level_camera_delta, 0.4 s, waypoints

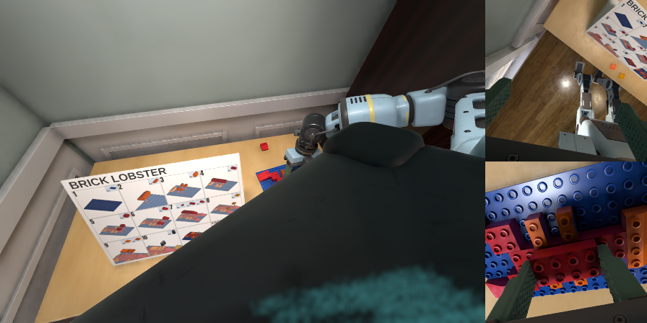R 201 562 351, -5 99 -15, 95 9 30, 62. L -434 -21 -34, 0 100 0, 82 0 58, 110. Base. Head -35 54. Camera 612, 0 81 59, 100 0 0

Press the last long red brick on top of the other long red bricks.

R498502494504501499490 L499499499500500500500 B500500500 E501499
